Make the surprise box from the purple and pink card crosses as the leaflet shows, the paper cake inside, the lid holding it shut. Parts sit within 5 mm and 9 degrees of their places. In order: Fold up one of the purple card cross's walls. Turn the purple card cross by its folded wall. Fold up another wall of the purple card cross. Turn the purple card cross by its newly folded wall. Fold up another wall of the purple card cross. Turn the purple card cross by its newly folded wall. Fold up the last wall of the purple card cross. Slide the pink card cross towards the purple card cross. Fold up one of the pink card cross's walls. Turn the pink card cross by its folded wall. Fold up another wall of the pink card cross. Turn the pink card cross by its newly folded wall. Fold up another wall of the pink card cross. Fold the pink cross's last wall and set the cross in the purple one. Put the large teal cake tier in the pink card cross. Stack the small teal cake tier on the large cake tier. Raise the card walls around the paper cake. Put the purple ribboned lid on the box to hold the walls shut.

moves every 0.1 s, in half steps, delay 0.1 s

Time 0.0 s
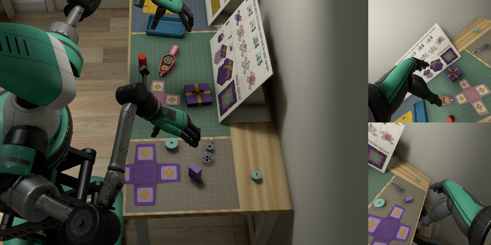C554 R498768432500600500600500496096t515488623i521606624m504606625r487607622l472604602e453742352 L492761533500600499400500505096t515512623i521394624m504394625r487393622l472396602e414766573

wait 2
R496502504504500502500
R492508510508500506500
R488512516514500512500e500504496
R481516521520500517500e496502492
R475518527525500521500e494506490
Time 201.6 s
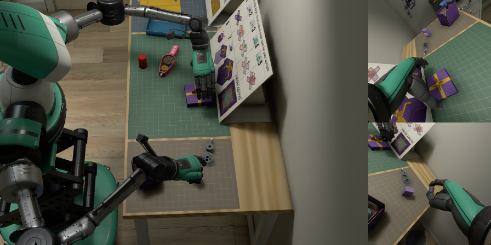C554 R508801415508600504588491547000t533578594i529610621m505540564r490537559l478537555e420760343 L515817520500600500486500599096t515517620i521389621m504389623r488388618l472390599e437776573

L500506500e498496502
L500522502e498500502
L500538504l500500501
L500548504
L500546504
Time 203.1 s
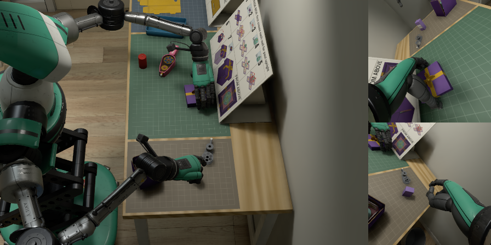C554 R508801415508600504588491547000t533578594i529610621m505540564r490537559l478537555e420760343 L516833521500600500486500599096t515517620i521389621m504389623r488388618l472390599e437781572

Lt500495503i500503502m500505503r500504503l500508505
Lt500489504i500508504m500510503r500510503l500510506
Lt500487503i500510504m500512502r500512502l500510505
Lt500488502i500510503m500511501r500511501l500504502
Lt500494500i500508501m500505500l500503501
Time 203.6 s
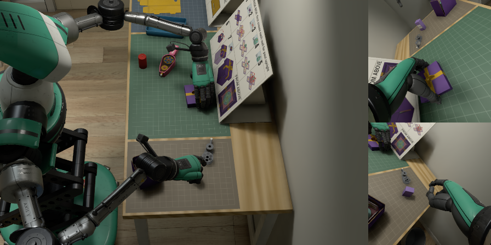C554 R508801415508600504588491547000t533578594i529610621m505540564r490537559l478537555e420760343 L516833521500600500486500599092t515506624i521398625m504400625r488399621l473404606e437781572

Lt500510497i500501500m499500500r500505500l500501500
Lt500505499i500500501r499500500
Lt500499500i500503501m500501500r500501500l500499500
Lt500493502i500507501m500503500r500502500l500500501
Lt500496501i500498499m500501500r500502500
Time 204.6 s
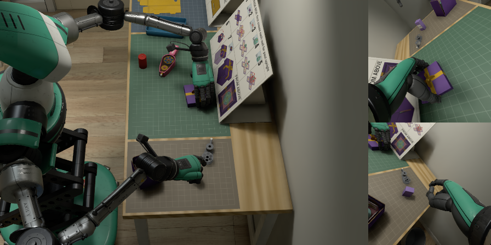C554 R508801415508600504588491547000t533578594i529610621m505540564r490537559l478537555e420760343 L516833521500600500486500599088t516505624i521401626m504403625r487403621l472406607e437781572

L500468500t499490501r500504501
L500452500
L498438500
L498428500e504468504
L498426500
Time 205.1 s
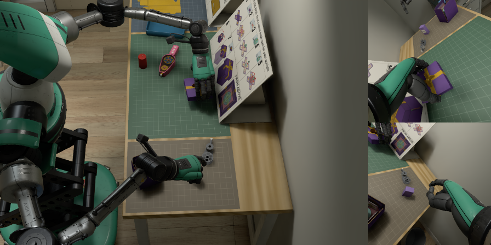C554 R508801415508600504588491547000t533578594i529610621m505540564r490537559l478537555e420760343 L516823521500600500486500599087t516504624i521402626m504403625r487404622l472406607e437778573

L500430500
L498444498
L500456498
L500474500
L500488500
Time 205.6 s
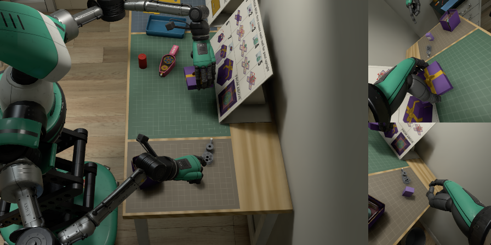C554 R508801415508600504588491547000t533578594i529610621m505540564r490537559l478537555e420760343 L515807520500600500486500599087t516504624i521402626m504403625r487404622l472406607e438771573

hold
hold
Lt498490501m501504500r501503500
L496500496
L492500486
L483500470500496500500
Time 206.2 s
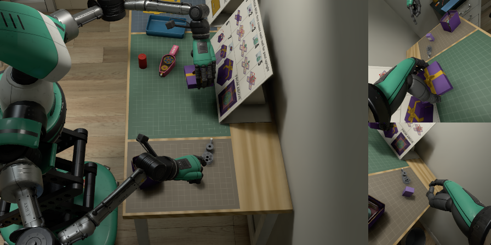C554 R508801415508600504588491547000t533578594i529610621m505540564r490537559l478537555e420760343 L516806520500600500486500599087t515504624i521402626m504403625r488404622l472406607e438771573

L471498447500494500500
L462498429500492500500e492498510
L454498411500490500500e496496506
L447498398500488500500e500500500
L441498386498488500500e508498490
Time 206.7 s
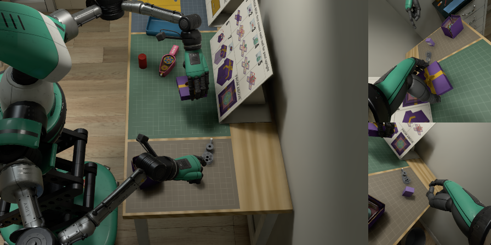C554 R508801415507600504588491547000t533578594i529610621m505540564r490537559l478537555e420760343 L508806505500600500480500598087t515504624i521402626m504403625r488404621l472406607e437771574

L437500380498488500500e519496481
L435498376500488500500e529494471
L435498374500488500500e535494461
L435498376498488500500e539492451
L437498382498490500500
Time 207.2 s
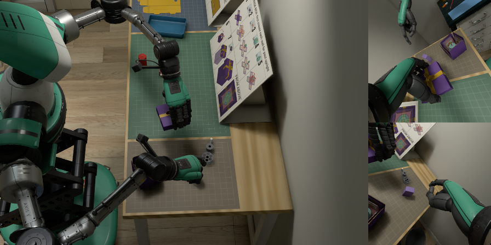C554 R508801415507600504588491547000t533578594i529610621m505540564r490537559l478537555e420760343 L492806473500600501470499595087t515504624i521402626m504403625r488404621l472406607e443770568

L443500392498492500500
L449498403t500490502
L454504413
L460508427500498500500
L470510443e517496454
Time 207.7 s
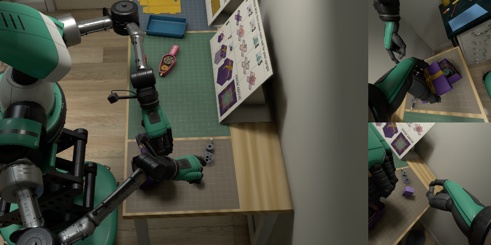C554 R508801415508600504588491547000t533578594i529610621m505540564r490537559l478537555e420760343 L477806446500600500464500593087t515504624i521402626m504403625r488404621l472406607e453769551

L479510461e511496468
L489506478
L494502492
L498500498
hold
